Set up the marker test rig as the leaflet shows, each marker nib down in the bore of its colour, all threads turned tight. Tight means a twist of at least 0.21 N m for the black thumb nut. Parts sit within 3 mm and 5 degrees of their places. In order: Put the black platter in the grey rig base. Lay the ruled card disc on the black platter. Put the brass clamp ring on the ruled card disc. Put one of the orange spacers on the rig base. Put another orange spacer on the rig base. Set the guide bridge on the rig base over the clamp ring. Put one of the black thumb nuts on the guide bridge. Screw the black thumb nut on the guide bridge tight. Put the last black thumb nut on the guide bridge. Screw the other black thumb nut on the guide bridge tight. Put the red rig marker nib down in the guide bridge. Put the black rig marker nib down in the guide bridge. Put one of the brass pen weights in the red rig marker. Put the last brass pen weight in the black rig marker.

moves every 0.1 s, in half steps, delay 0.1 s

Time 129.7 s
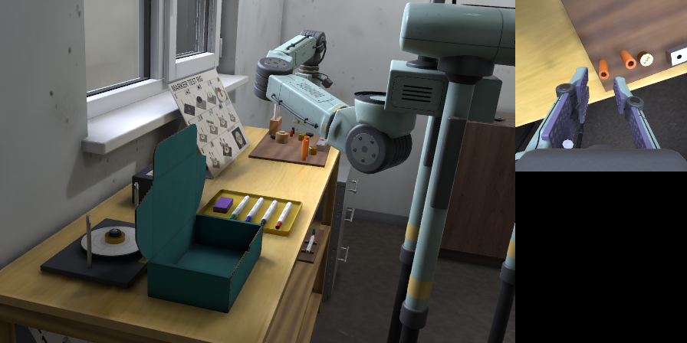C519 R545594671499600500558500581032e513551589

R507532496
R502514499
hold
R502500499
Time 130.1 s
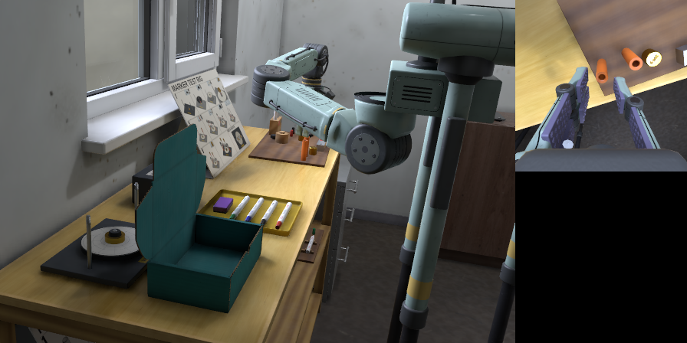C519 R547601670500600500558500582032e512554589

hold
R500502500
R500514500
R500530500
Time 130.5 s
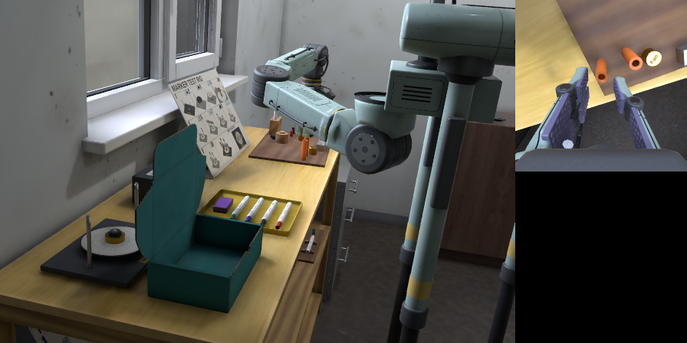C519 R548601670500600500558500581032e512555589

R500544500
R500546500
R500536500
R500522500
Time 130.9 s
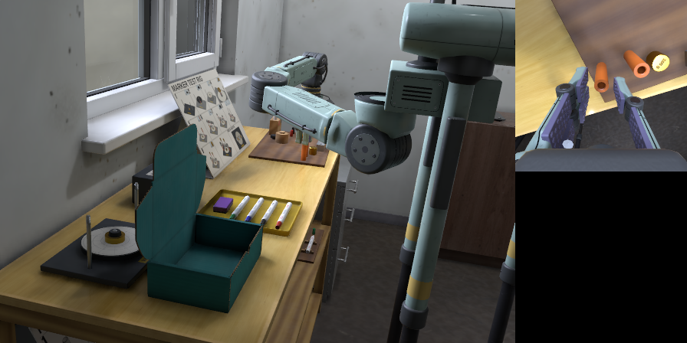C519 R548609670500600500558500581032e511559589

R500512500
hold
hold
R500498500500500500476
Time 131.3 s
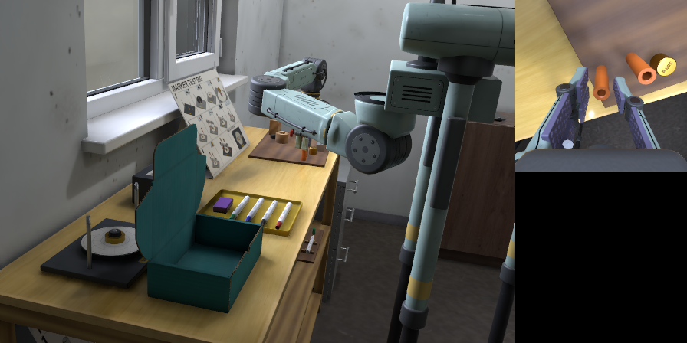C519 R548612670500600500558500581032e510561589

hold
hold
hold
hold
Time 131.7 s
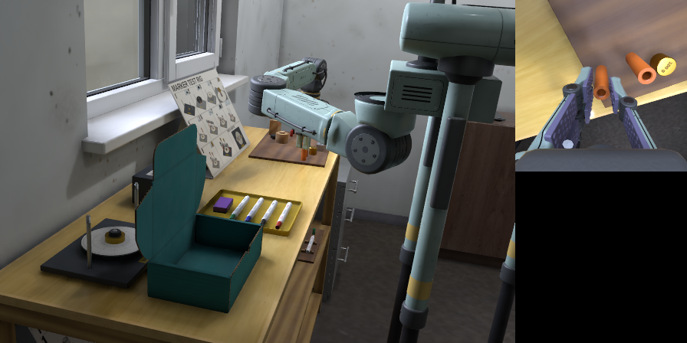C519 R548612670500600500558500581017e511561589

hold
hold
hold
R500486500e502486499
R500470500
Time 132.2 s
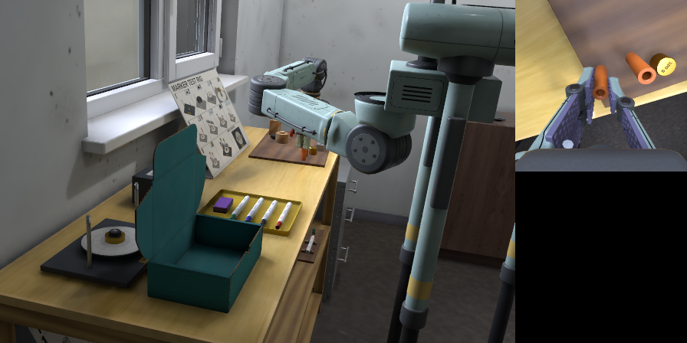C519 R548612670500600500558500581016e511561589

R499454498
R496450493499498498500
R482450474500490500500
R467454451500482500500e463472457
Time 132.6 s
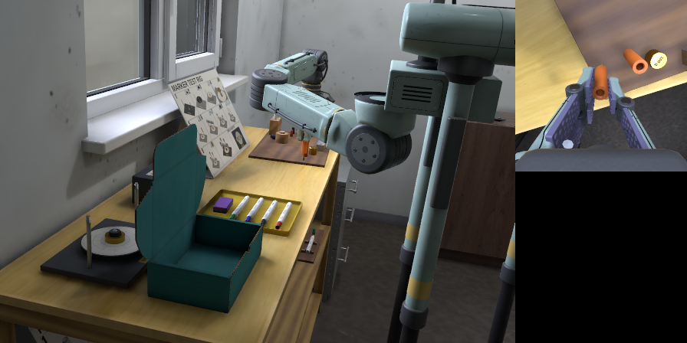C519 R547604670500600500558500582016e511556588

R454454428500474500500e446470434
R447452415499470498500e444470427
R446456412498468499500
R446458412498468499500
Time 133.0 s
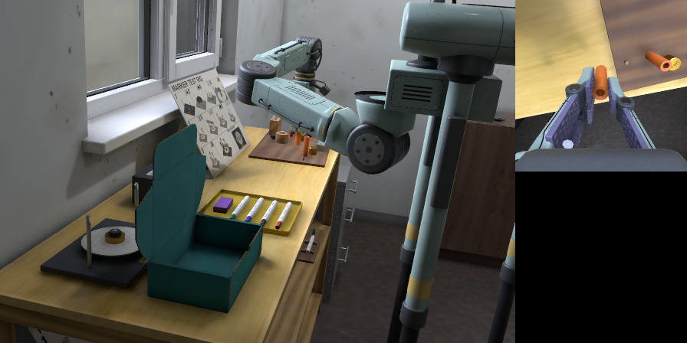C519 R539594657500600501543499590016e501551576

R443458408498468501500
R445458410498468499500e462476411
R443458408498468499500
R443458408498468499500
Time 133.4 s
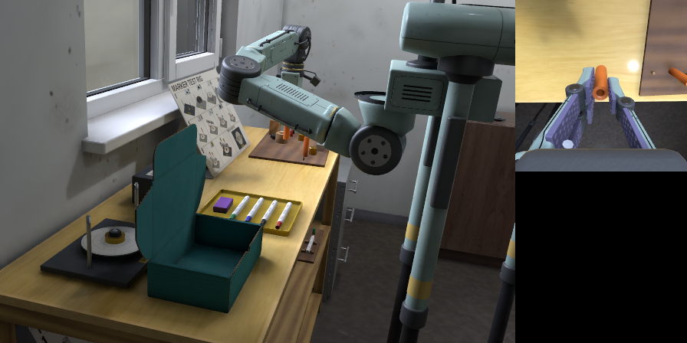C519 R528586638500600501522499598016e492547558

R443456408498468501500
R445456410498466501500e484478407
R445456410498466501500e490478405
R443458410498468499500e494482406
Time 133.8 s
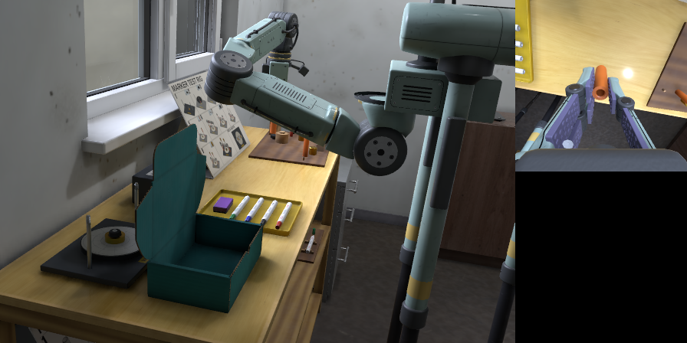C519 R517577619500600501499499600016e487543538

R443460408498468499500e501480402
R443462408498468499500e515460394
R442466406498468501500e523462391
R444472406498468501500e521482400
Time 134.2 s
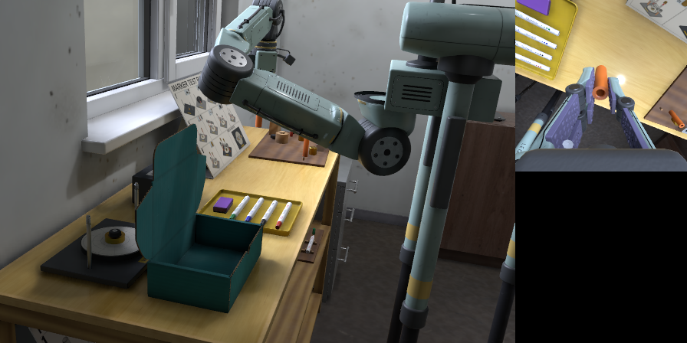C519 R505569601500600500476500597016e487538517

R443484404498468501500e519502405
R441492402498466499500e520510403
R443500404500468500500e526510407
R443506402500468500500e543492402
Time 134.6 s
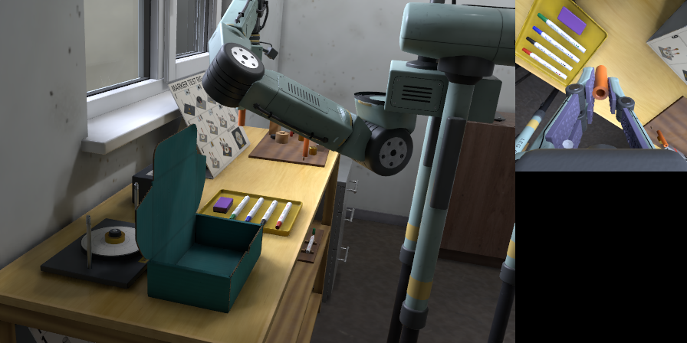C519 R494565581500600500454500589016e492536497

R442512400498468501500e550490405
R445514403498468501500e542504421
R445514403498468501500e537518427
R443514402498468501500e539516433
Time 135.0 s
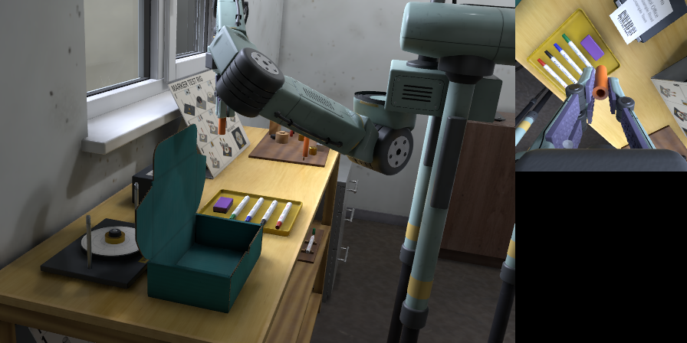C519 R482566560500600500435500576016e501536478

R443512402498470501500e555492437
R443510404500470500500e557486444
R445510401500468500500e546498451
R442512400500468500500e535512457
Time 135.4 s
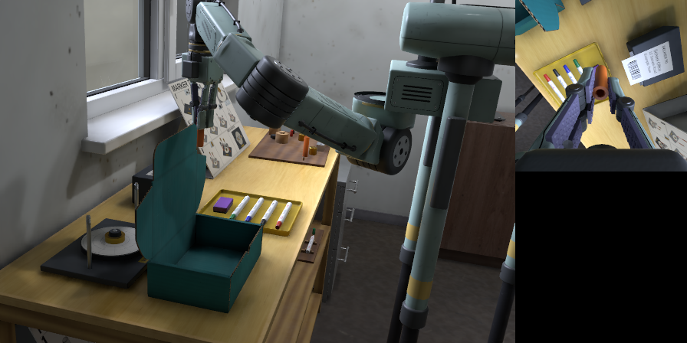C519 R471569540501600500420501560016e511537465

R443514402498468501500e529514465
R443514402498468501500e527512471
R445512403498468501500
R445512403498468501500
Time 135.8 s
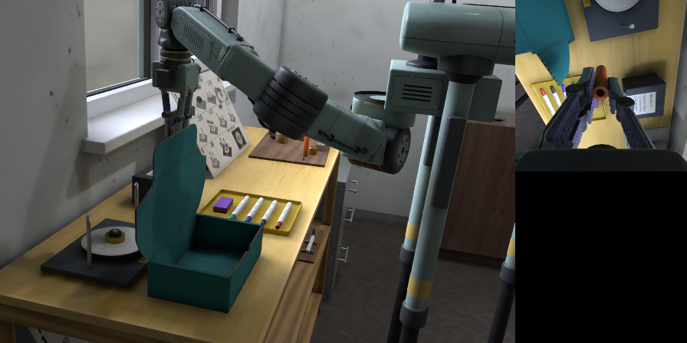C519 R459572520501600500408501540016e517540457

R443514402499468502500
R443514402499468502500e511506488
R443512402498470501500e507502494
R445512403498470501500e499504498
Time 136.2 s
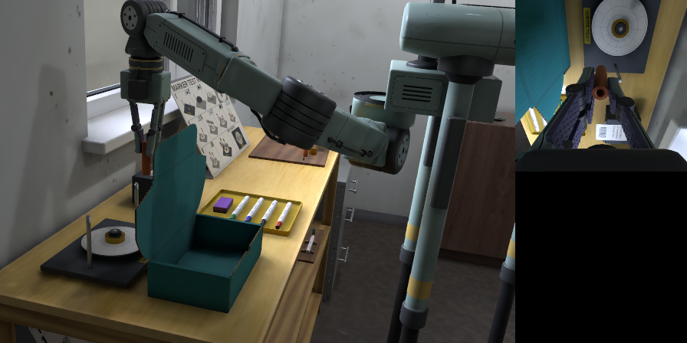C519 R448575499501600501402501518016e520542454

R443516402498468501500e494510502
R444516406499468502500e487510506
R449516417499472502500e484508509
R457518429499476502500e484504511
